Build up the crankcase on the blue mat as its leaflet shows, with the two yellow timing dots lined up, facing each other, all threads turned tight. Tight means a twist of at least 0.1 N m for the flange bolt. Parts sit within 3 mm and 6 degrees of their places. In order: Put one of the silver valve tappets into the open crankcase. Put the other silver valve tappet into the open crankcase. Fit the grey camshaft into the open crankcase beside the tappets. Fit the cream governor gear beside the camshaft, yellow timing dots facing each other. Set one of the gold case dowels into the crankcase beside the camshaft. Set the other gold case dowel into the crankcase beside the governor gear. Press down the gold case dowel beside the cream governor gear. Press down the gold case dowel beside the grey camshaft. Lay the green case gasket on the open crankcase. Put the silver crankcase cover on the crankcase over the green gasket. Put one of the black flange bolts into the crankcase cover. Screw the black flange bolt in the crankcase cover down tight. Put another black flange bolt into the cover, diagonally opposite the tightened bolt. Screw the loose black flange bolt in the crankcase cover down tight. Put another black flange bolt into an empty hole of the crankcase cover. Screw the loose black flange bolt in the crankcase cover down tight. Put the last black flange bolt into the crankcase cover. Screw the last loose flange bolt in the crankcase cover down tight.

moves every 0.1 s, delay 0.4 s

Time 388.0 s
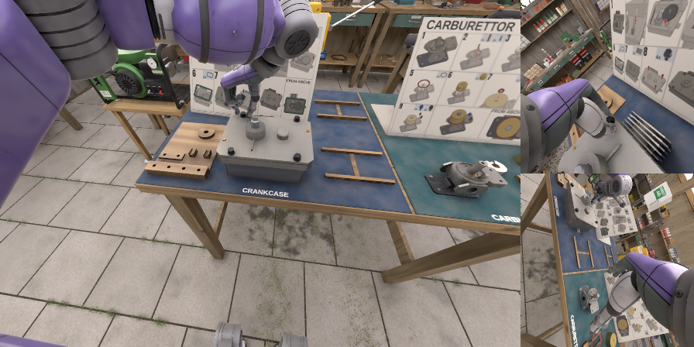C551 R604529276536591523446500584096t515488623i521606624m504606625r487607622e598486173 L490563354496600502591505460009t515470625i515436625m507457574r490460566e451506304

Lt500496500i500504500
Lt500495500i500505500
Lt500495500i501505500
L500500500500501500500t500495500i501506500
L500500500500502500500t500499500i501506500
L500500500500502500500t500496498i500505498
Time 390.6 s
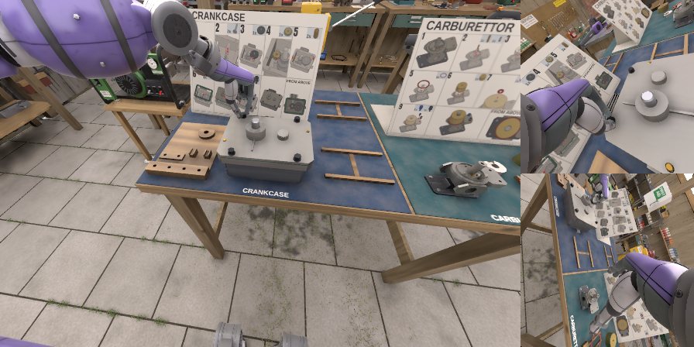C551 R604529276536591523446500584096t515488623i521606624m504606625r487607622e598486173 L490564355504600503422505438001t516465624i516442625m507456564r490458557e410514294

L501500499500543500500
L501499499499523500500
hold
hold
hold
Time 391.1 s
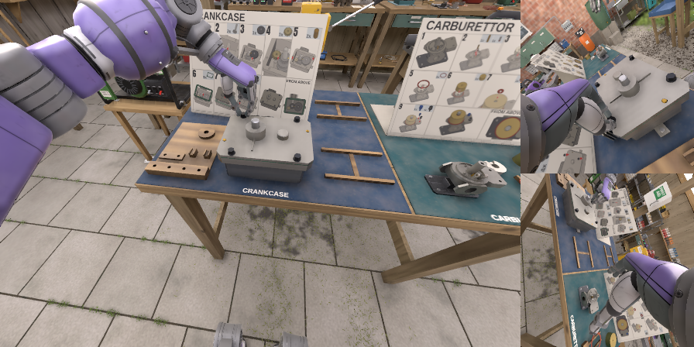C551 R604529276536591523446500584096t515488623i521606624m504606625r487607622e598486173 L490563355506600499404506529001t517465624i516442625m507455563r490457556e429527304

hold
L500499500500499501500t500486495i502513495
L500499500500498501500t500495499i501505499
L500499500500495501500t500501500i500499500
L500498500500492500500t500501500
